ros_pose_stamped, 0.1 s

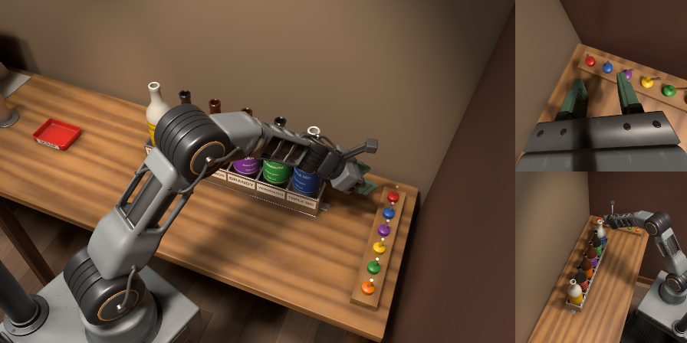R 640 -222 992, 57 -56 -60, -68 -73 2, 45. Camera -84 -461 1844, 52 40 -76, 62 -78 1
pose: {position: {x: 0.6398, y: -0.2223, z: 0.9915}, orientation: {x: 0.834, y: -0.325, z: 0.410, w: 0.173}}
gripper: {position: 0.0450}

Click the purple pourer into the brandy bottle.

pose: {position: {x: 0.6595, y: -0.2443, z: 0.9627}, orientation: {x: 0.799, y: -0.374, z: 0.423, w: 0.207}}
